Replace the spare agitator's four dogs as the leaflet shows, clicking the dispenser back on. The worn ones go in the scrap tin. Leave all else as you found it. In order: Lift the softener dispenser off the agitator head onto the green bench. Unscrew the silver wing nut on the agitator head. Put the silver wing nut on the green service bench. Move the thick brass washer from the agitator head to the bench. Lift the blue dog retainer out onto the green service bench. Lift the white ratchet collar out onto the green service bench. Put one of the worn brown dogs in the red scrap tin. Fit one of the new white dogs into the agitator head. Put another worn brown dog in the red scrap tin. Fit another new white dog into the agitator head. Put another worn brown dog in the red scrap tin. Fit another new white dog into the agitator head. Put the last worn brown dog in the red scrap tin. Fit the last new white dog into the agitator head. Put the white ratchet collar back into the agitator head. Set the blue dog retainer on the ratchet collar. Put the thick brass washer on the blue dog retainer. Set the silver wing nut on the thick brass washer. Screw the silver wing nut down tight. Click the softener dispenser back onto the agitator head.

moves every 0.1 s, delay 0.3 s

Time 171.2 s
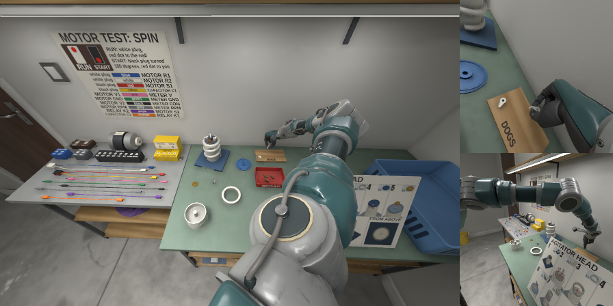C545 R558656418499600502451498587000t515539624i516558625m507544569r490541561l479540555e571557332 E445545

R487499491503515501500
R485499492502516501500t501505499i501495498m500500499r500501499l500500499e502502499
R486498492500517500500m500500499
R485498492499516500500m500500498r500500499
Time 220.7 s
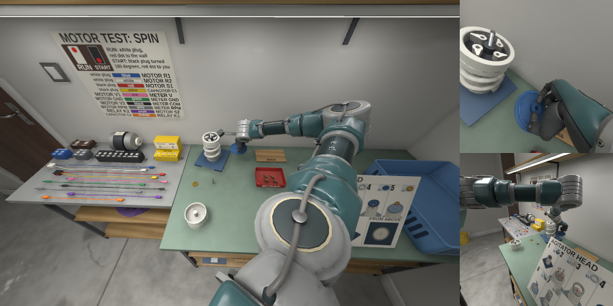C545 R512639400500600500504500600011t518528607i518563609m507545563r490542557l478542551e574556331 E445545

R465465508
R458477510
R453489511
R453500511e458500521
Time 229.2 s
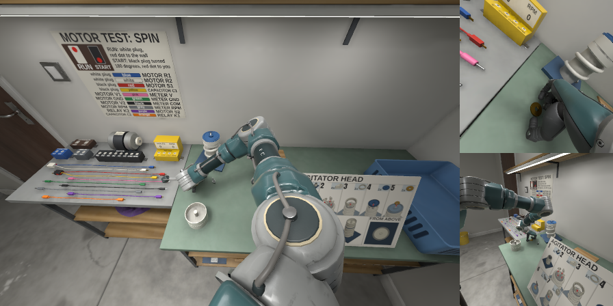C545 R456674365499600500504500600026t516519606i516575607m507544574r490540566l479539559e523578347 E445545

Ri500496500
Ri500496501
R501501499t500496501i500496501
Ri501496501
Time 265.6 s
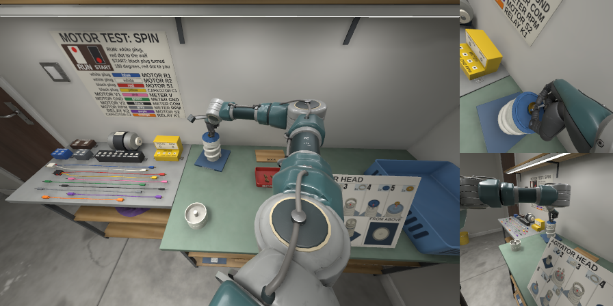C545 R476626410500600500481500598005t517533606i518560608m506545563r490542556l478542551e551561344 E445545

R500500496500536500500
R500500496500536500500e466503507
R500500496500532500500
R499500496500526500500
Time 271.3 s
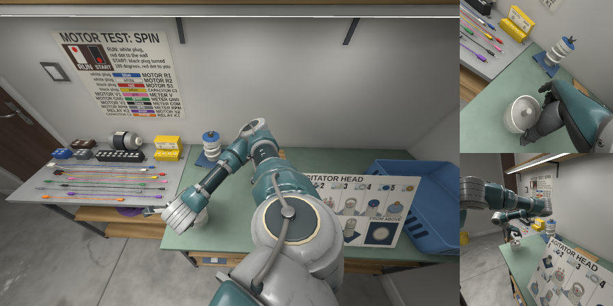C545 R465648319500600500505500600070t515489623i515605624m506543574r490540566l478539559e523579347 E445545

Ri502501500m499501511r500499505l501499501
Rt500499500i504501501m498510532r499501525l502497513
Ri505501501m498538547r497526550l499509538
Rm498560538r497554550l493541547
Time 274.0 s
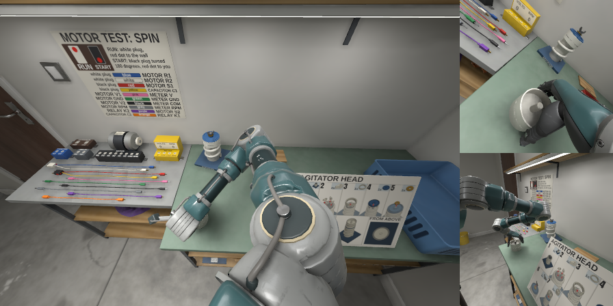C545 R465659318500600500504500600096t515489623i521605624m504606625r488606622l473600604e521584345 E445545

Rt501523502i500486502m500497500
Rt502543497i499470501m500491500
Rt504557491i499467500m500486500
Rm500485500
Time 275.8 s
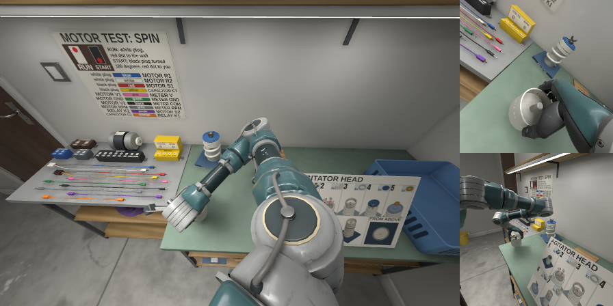C545 R466646322500600500504500600081t516501625i521598625m504597625r487591622l473592608e526577347 E445545

R504466543
R505467543
R505467543
R505467544
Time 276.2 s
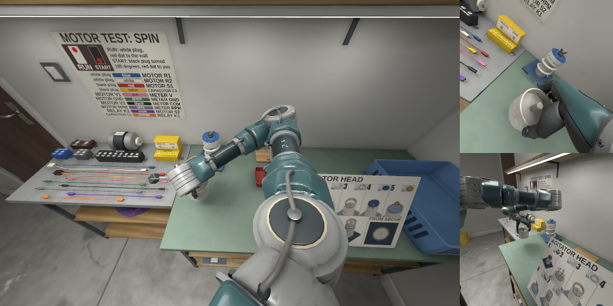C545 R468633340500600500504500600081t515501625i521598625m504597625r487591622l473592608e541566347 E445545

R505467544
R505467543
R506467543
R506470544e505492499
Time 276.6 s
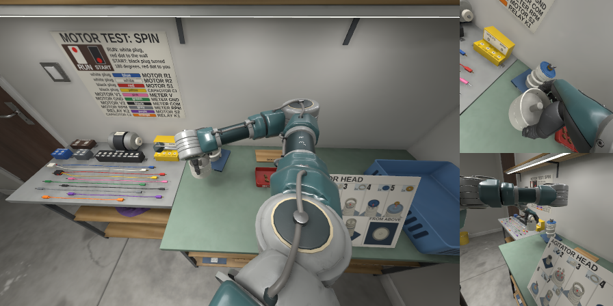C545 R470619358500600500504500600081t515501625i522598625m504597625r487591622l473592608e551560344 E445545

R506473546e501493501
R505478548e497496502
R506485550e493499503
R506492551e491499505
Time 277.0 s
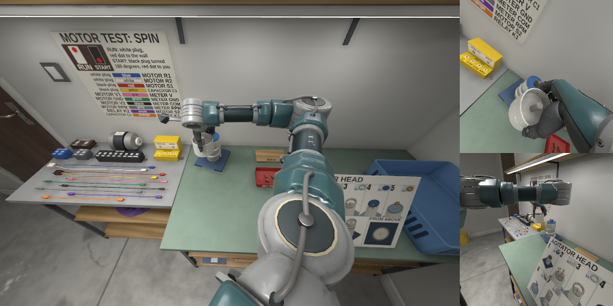C545 R472605380500600500504500600081t515501625i522598625m504597625r487591622l473592608e554557343 E445545

R506498549e488500505
R504507535e489502504
R503515518e494503502
R501514505
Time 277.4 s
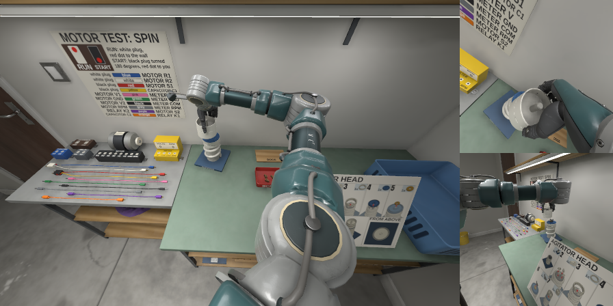C545 R475600399500600499504501600081t515501625i522598625m504597625r487591622l473592608e552556343 E445545

R501506500
R500501498500500500500
hold
hold
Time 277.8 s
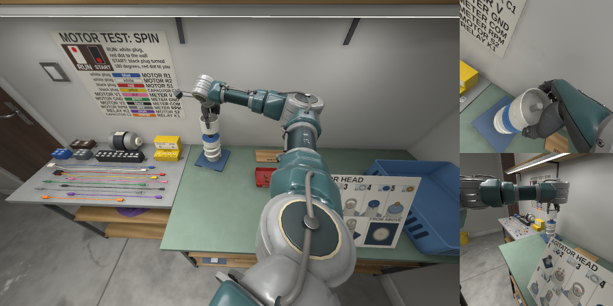C545 R476605409500600500504500600081t515501625i522598625m504597625r487591622l473592608e549557344 E445545

hold
hold
hold
hold
hold
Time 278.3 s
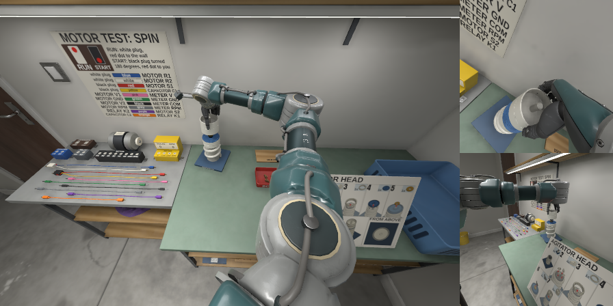C545 R476605409500600500504500600081t515501625i522598625m504597625r487591622l473592608e549557344 E445545

hold
R501504497
R501510497
R501514497t502554489i498462498r502494500
R500515498
R500514498
R501513499
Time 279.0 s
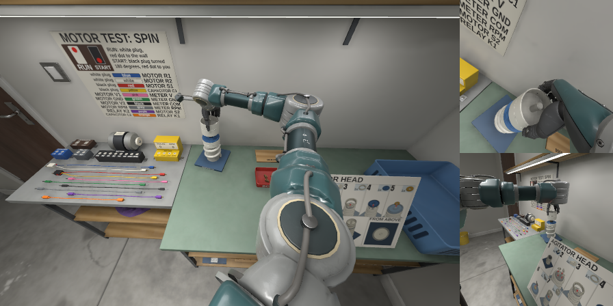C545 R476609409500600500504500600081t515501625i521598625m504597625r488591622l473592608e550557344 E445545

R501509499
R500508498
R500506498
R501508499
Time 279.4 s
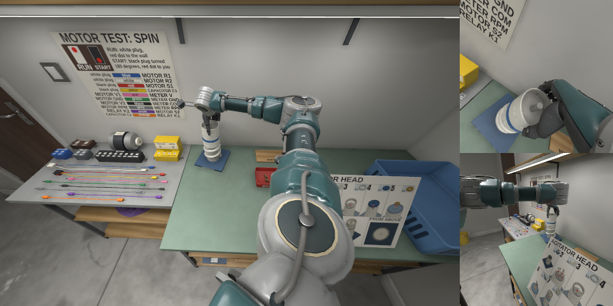C545 R476614409500600500504500600081t515501625i521598625m504597625r488591622l473592608e549558344 E445545

R501511499
R501513499
R501516499t504556488i499466499m500484499r500493500
R501519499
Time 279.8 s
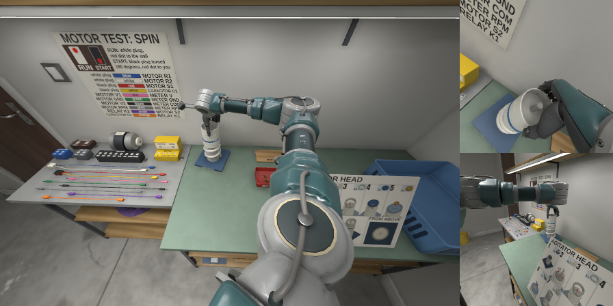C545 R476616410499600500504500600081t514501625i521597625m504597625r488591622l473592608e549559345 E445545

hold
Rr500495500
hold
hold
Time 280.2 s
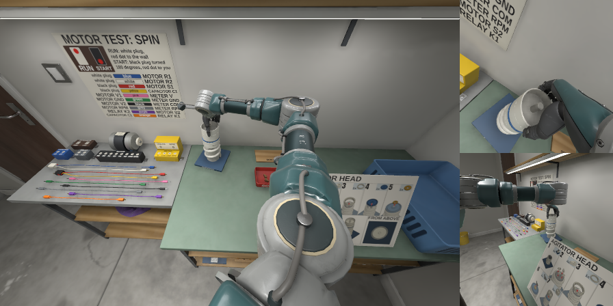C544 R475616411498600501504499600081t514501624i521597625m504597625r487590622l473592608e548559347 E445545

R502512499r501496500
R502507498
R501504498
R501500498
R501499498
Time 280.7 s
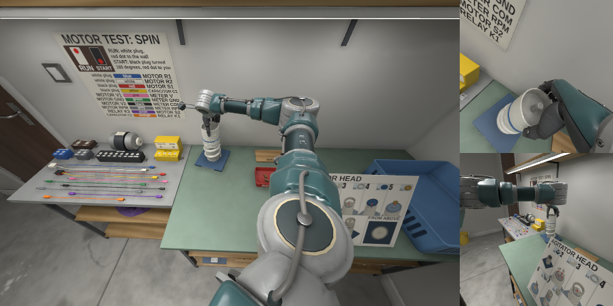C545 R476616410499600500504500600081t514501624i521597625m504597625r487591621l473592608e549559346 E445545

R501498498
R501497498
R501496498
hold
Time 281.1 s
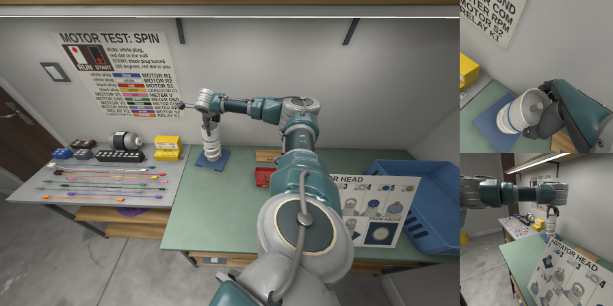C545 R476615409500600500504500600081t514501625i521597625m504597625r487591621l473592608e549559345 E445545

hold
hold
R501497498t502529499i499483502m500492501r500498500
R501498498t499500500i500499500m500499500r499500500
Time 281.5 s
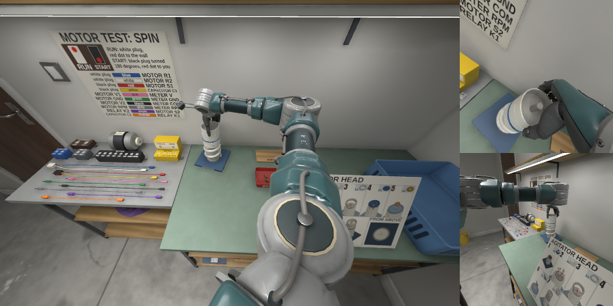C545 R476615408500600500504500600082t515501625i522598625m504597625r487591621l473592608e550559344 E445545

Rt500499500i500501500m500501500r500501500l500501500
Rt500499500i500501500m500501500r500502500l500502499
Rt500499500i500502500m500502500r501503500l500503499
Rt500498500i500502500m500503500r500504500l500504498
Rt500491499i499503501m500508500r500510500l499511495
Ri499503500m500507500r500509500l499510495
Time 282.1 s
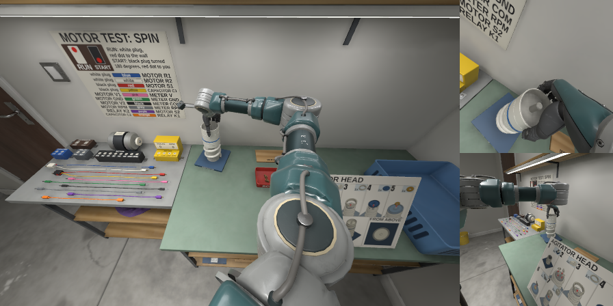C545 R476615409500600500504500600087t515498624i522601624m504599625r487593622l473592608e550559344 E445545

Ri499504499m500503500r501508500l499508496
Rr501505500l500504498
Ri500501500
Ri500499501
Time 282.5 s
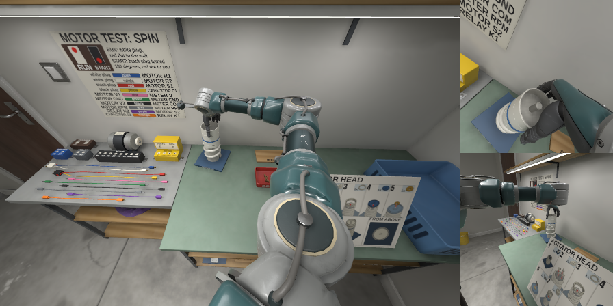C545 R476615409500600500504500600096t515490623i521605624m504606625r487602622l472601604e549559344 E445545

hold
R500494499
R500484498i500498501
R500474498
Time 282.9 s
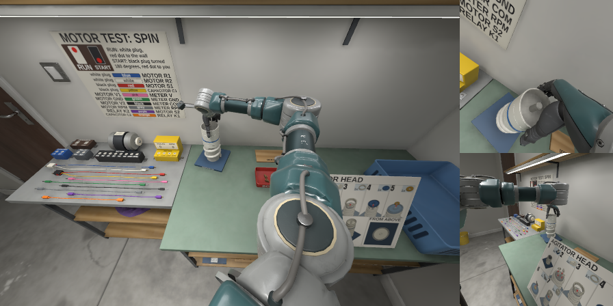C545 R476615409500600500504500600096t515489623i521607624m504605625r488606622l472604603e549559344 E445545

R501469498
R501468495
R502467489
R504470480
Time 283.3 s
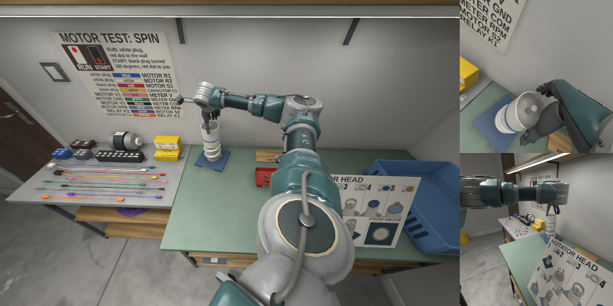C545 R476608409500600500504500600096t515489623i521604625m504605625r488606622l472604603e550558344 E445545

R506473470
R507478462
R507481458
R508484458
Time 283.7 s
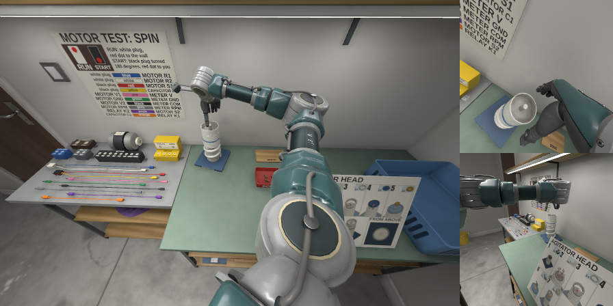C545 R477594402500600500504500600096t515489623i521604625m504605625r488606622l472604603e553556343 E445545

R508484459
R506486463
R505489471
R503493481
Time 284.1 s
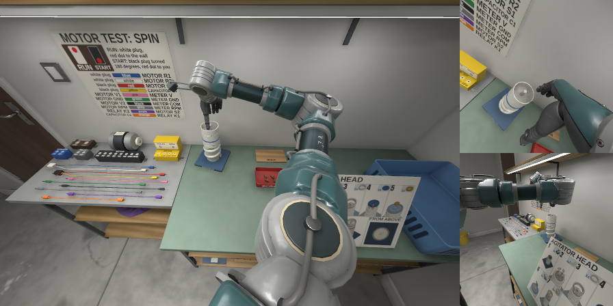C545 R480588387500600500504500600096t515489623i521604625m504605625r488606622l472604603e558555341 E445545

hold
R500499497
hold
hold
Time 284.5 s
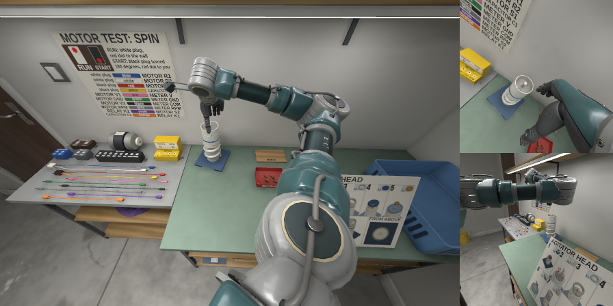C545 R482584377500600500504500600096t515489623i521604625m504605625r488606622l472604603e561554339 E445545

hold
hold
hold
hold
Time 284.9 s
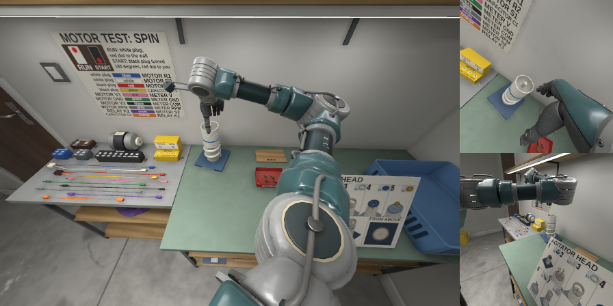C545 R482584377500600500504500600096t515489623i521604625m504605625r488606622l472604603e561554339 E445545

hold
hold
hold
hold
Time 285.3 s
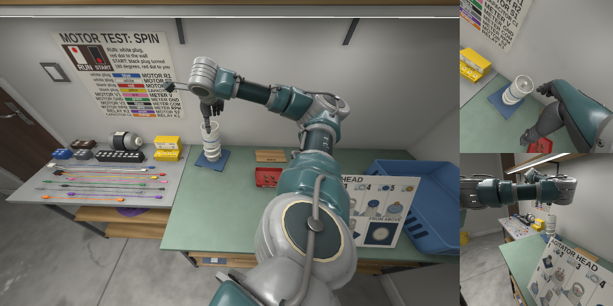C545 R482584377500600500504500600096t515489623i521604625m504605625r488606622l472604603e561554339 E445545

done
